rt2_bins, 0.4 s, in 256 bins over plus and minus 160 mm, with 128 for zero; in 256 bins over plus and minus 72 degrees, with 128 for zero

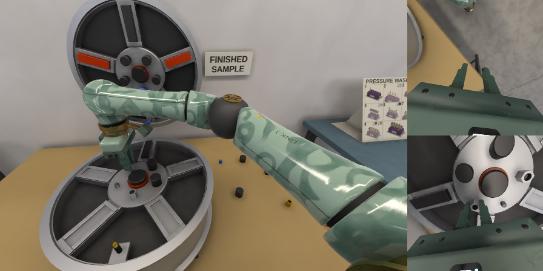R 604 -33 186, 0 0 -100, -89 45 0, 18. L 385 423 269, -1 0 -100, -28 96 0, 35. Base. Head -32 34. Camera 187 -46 527, 71 -44 -56, -52 -85 0

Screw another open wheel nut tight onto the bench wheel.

0 128 128 128 128 128 45 255 128 128 128 128 128 128 174 128 128 128 128 128
